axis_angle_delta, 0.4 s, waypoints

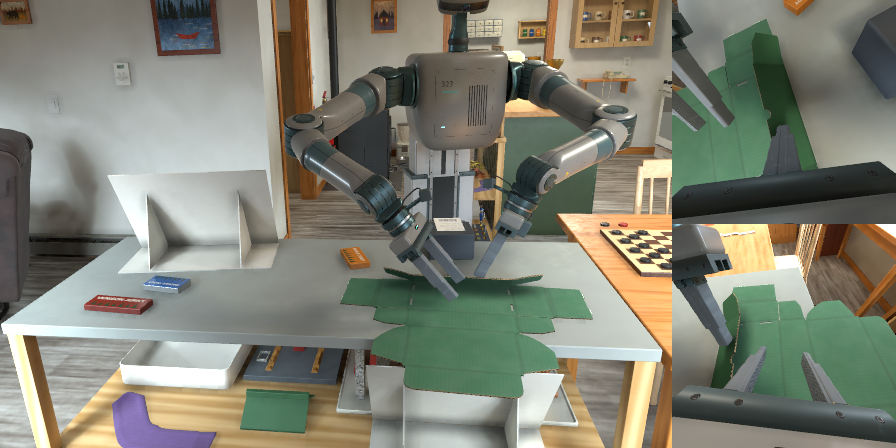R 754 -232 890, 24 61 -76, 86 -49 -12, 65. L 656 -134 868, -5 -44 -90, -88 45 -17, 0. Base. Camera 1792 -594 1401, -94 10 -32, 12 99 -4

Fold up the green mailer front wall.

right position: 3.8 -1.1 0.2; rotation: 0.48 0.27 -0.83 19.9; gripper: 7.7
left position: 0.0 0.1 -0.9; rotation: 0.82 0.56 0.09 0.8
base: 0.0 0.0 0.0
